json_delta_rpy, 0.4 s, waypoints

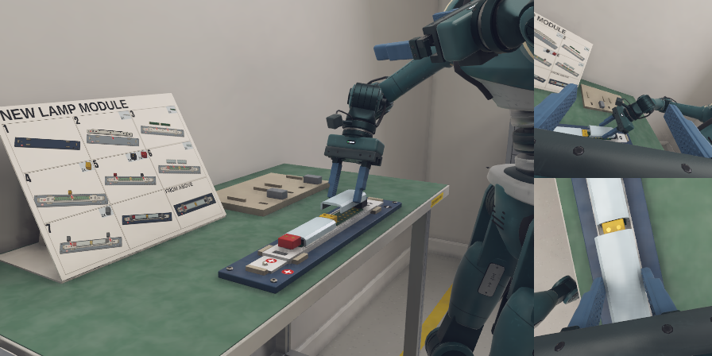R 367 -4 918, 21 33 -92, 86 -51 1, 46. L 311 284 1226, 53 -84 -7, -77 -51 38, 110. Base. Camera 484 1054 1197, 4 -97 -23, -100 -4 0

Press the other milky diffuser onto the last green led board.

{"right": {"position": {"x": -0.1, "y": -1.0, "z": -16.1}, "grip": 0.33}, "base": {"forward": 0.1, "left": 0.2, "turn_left": 0.0}}
